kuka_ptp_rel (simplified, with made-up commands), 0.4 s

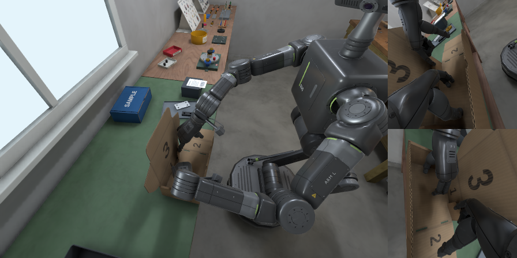R joints 78 -13 -77 58 48 -77 27, 529 163 871, -4 -27 -96, 77 60 -20, 72, tips 15 -12 123, 16 104 124, 6 44 74, -9 41 66, -21 39 59. L joints 46 41 -26 73 82 -86 -67, 525 312 817, 3 1 -100, -25 97 0, 65, tips 15 -8 125, 24 -92 126, 7 -85 125, -10 -40 62, -21 -39 55. Torso joints 263. Base. Camera 457 626 1489, 8 -66 -74, -99 -12 0

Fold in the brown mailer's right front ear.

R: PTP_REL {A1 8.87, A2 10.75, A3 -6.82, A4 17.53, A5 22.52, A6 -2.19, A7 8.30}
R: GRIP(71.3)
R: SET_index({index_x 0.1, index_y -0.6, index_z 0.7})
L: PTP_REL {A1 -0.02, A2 0.02, A3 0.03, A4 -0.07, A5 0.05, A6 0.00, A7 -0.10}
L: GRIP(68.8)
L: SET_thumb({thumb_x -0.7, thumb_y 6.7, thumb_z -0.1})
L: SET_index({index_x 0.3, index_y -3.2, index_z -0.7})
L: SET_middle({middle_x 0.0, middle_y -4.1, middle_z 0.0})
L: SET_ring({ring_x 0.3, ring_y -1.6, ring_z -1.4})
L: SET_little({little_x -0.7, little_y -1.0, little_z -1.1})
